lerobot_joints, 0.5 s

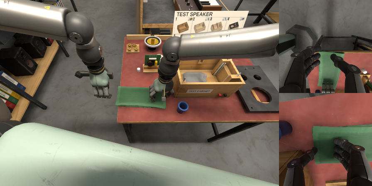R joints 100 11 -114 100 -66 6 78, 475 -14 834, 0 0 -100, -19 98 0, 43, tips 0 -31 145, 23 30 147, 0 30 147, -23 30 147. L joints 120 51 -124 132 -71 7 -4, 399 249 910, 0 1 -100, 99 16 0, 27, tips 0 23 145, 23 -21 147, 0 -22 147, -23 -21 147. Torso joints 691. Base. Camera 122 17 1403, 52 12 -85, 23 -97 0
{"right_j1.pos": 100.2, "right_j2.pos": 10.6, "right_j3.pos": -114.1, "right_j4.pos": 100.1, "right_j5.pos": -66.3, "right_j6.pos": 5.9, "right_j7.pos": 77.5, "right_grip.pos": 34, "right_thumb_x.pos": 0.0, "right_thumb_y.pos": -31.1, "right_thumb_z.pos": 144.9, "right_index_x.pos": 23.0, "right_index_y.pos": 29.7, "right_index_z.pos": 146.5, "right_middle_x.pos": 0.0, "right_middle_y.pos": 29.8, "right_middle_z.pos": 146.6, "right_ring_x.pos": -23.0, "right_ring_y.pos": 29.6, "right_ring_z.pos": 146.7, "left_j1.pos": 120.3, "left_j2.pos": 51.3, "left_j3.pos": -124.1, "left_j4.pos": 132.4, "left_j5.pos": -71.1, "left_j6.pos": 7.1, "left_j7.pos": -3.8, "left_grip.pos": 21, "left_thumb_x.pos": 0.0, "left_thumb_y.pos": 22.7, "left_thumb_z.pos": 145.0, "left_index_x.pos": 23.0, "left_index_y.pos": -20.8, "left_index_z.pos": 146.6, "left_middle_x.pos": 0.0, "left_middle_y.pos": -21.6, "left_middle_z.pos": 146.7, "left_ring_x.pos": -23.0, "left_ring_y.pos": -21.4, "left_ring_z.pos": 146.5, "t1.pos": 691.2, "forward.pos": 0.0, "left.pos": 0.0, "turn_left.pos": 0.0}

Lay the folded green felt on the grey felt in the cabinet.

{"right_j1.pos": 98.8, "right_j2.pos": 10.3, "right_j3.pos": -114.8, "right_j4.pos": 99.2, "right_j5.pos": -65.5, "right_j6.pos": 4.8, "right_j7.pos": 77.0, "right_grip.pos": 34, "right_thumb_x.pos": 0.0, "right_thumb_y.pos": -31.2, "right_thumb_z.pos": 144.9, "right_index_x.pos": 23.0, "right_index_y.pos": 29.8, "right_index_z.pos": 146.4, "right_middle_x.pos": 0.0, "right_middle_y.pos": 29.4, "right_middle_z.pos": 146.6, "right_ring_x.pos": -23.0, "right_ring_y.pos": 29.7, "right_ring_z.pos": 146.6, "left_j1.pos": 120.3, "left_j2.pos": 51.3, "left_j3.pos": -124.1, "left_j4.pos": 132.4, "left_j5.pos": -71.1, "left_j6.pos": 7.2, "left_j7.pos": -3.8, "left_grip.pos": 21, "left_thumb_x.pos": 0.0, "left_thumb_y.pos": 22.5, "left_thumb_z.pos": 145.0, "left_index_x.pos": 23.0, "left_index_y.pos": -20.2, "left_index_z.pos": 146.6, "left_middle_x.pos": 0.0, "left_middle_y.pos": -21.7, "left_middle_z.pos": 146.5, "left_ring_x.pos": -23.0, "left_ring_y.pos": -21.3, "left_ring_z.pos": 146.4, "t1.pos": 691.1, "forward.pos": 0.0, "left.pos": 0.0, "turn_left.pos": 0.0}
